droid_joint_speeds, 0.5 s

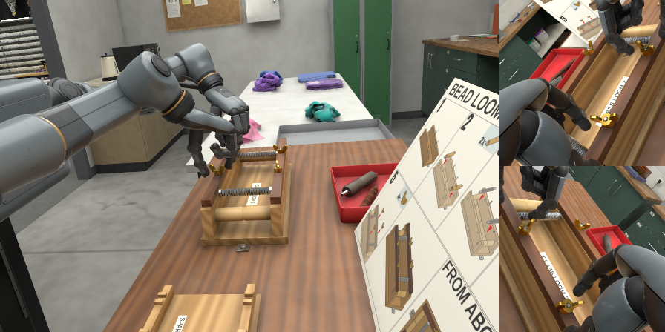R joints 76 56 -64 127 61 -72 61, 517 13 112, 1 1 -100, 87 49 1, 21, tips 16 21 123, 26 72 125, 6 44 74, -13 41 66. L joints 33 73 -19 132 74 -74 28, 519 185 111, -1 -3 -100, -86 51 0, 20, tips 17 -21 124, 26 -72 125, 6 -44 75, -13 -40 66. Torso joints 543. Camera 686 -702 370, -14 93 -34, 99 11 -10

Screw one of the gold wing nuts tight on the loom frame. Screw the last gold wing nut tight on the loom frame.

[0.01, 0.00, 0.00, 0.02, 0.03, -0.04, 0.00, 0.77, 0.000, 0.000, 0.000, 0.000, 0.000, 0.000, 0.000, 0.000, 0.000, 0.000, 0.000, 0.000, -0.06, 0.06, 0.05, 0.11, -0.01, -0.02, 0.05, 0.77, 0.000, 0.000, 0.000, 0.000, 0.000, 0.000, 0.000, 0.000, 0.000, 0.000, 0.000, 0.000, 0.000]
